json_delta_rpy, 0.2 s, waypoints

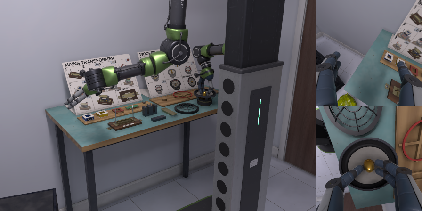R 369 -192 71, 7 0 -100, 100 -3 7, 27, tips 0 -23 145, 12 21 146, -12 21 147. L 347 559 191, 74 27 -61, 41 -90 10, 126, tips 0 75 145, 12 -74 147, -12 -74 147. Base. Camera -975 1011 659, 78 -51 -35, -55 -84 -1

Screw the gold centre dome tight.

{"right": {"position": {"x": -0.9, "y": -1.3, "z": 0.6}, "rotation": {"roll": 0.0, "pitch": 0.1, "yaw": 33.0}, "thumb": {"thumb_x": 0.0, "thumb_y": -0.1, "thumb_z": 0.0}, "index": {"index_x": 0.0, "index_y": -0.2, "index_z": -0.1}, "middle": {"middle_x": 0.0, "middle_y": 0.1, "middle_z": -0.1}}, "left": {"position": {"x": -0.1, "y": 0.0, "z": 0.0}, "rotation": {"roll": 0.0, "pitch": -0.1, "yaw": 0.0}}}
